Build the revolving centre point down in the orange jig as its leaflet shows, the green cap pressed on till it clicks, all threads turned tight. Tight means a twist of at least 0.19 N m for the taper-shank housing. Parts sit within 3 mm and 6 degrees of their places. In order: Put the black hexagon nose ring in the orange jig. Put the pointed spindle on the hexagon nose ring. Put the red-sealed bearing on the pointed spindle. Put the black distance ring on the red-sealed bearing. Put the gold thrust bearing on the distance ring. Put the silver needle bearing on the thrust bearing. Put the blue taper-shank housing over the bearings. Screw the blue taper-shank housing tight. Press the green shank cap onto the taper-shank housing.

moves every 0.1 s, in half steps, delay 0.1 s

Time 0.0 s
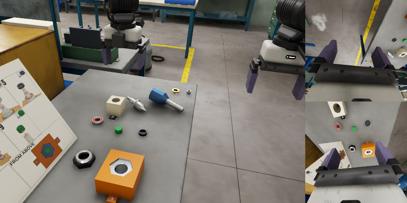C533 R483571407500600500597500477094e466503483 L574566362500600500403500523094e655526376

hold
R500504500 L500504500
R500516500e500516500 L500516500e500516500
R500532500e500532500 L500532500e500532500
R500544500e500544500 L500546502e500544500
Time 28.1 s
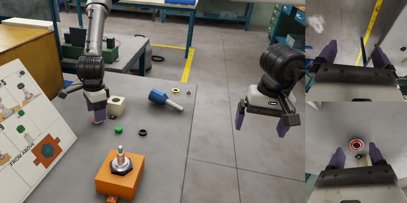C533 R456624414500600500448500585065e462523475 L574593362500600500403500523094e655553376

R501532504
R502536500500500500460
R500530500500500500460
R500516500500500500460
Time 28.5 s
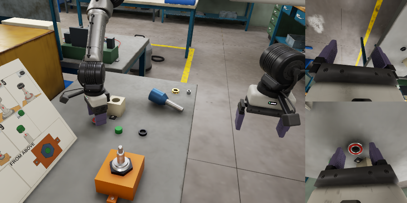C533 R456630415500600500448500585065e463527474 L574593362500600500403500523094e655553376

R498506500
R498502500500500500460
R500500498500500500460
R500498498500500500460
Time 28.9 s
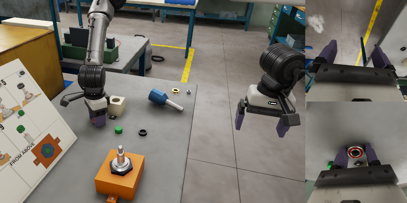C533 R456632415500600500448500585044e464529473 L574593362500600500403500523094e655553376

R500498500500500500490
R500500500500500500490
R500500500500500500490
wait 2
R500494500
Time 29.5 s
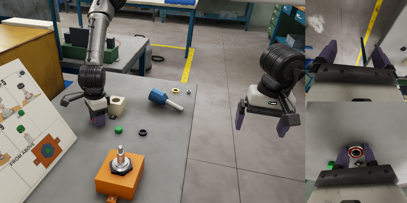C533 R456632415500600500448500585041e464529473 L574593362500600500403500523094e655553376

R500488500
R501472496
R504456488
R514438468
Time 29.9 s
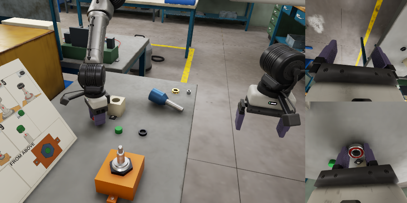C533 R456629414500600500448500585041e463527474 L574593362500600500403500523094e655553376

R525430445
R534430428e495484473
R537436420
R537442416
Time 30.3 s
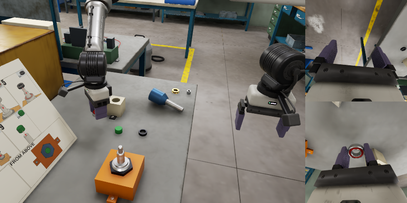C533 R461616405500600500448500585041e461522471 L574593362500600500403500523094e655553376

R539446414
R542450413
R542454409
R542460407
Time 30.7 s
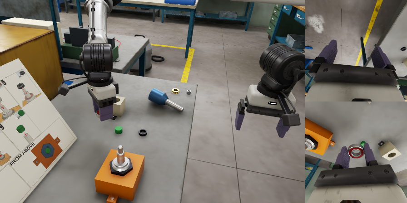C533 R469604387500600500448500585041e463525461 L574593362500600500403500523094e654553376

R542466407
R542472407
R542480409
R539492416
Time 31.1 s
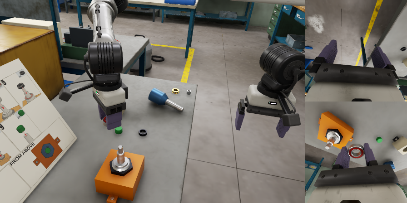C533 R478597367500600500448500585041e469529446 L574593362500600500403500523094e654553376

R533502430
R522510452
R512512473
R504510488
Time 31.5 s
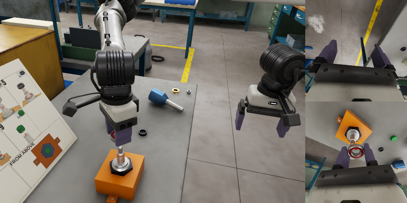C533 R485596352500600500448500585041e476532432 L574593362500600500403500523094e654553376

R503504494
hold
R500500500
hold
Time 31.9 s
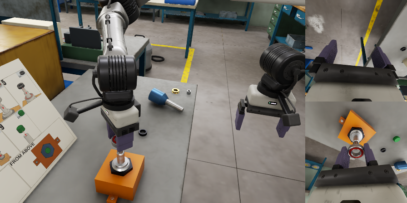C533 R486598351500600500448500585041e478533430 L574593362500600500403500523094e655553376

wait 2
R500504500
R500512500
R500524500
R500534500
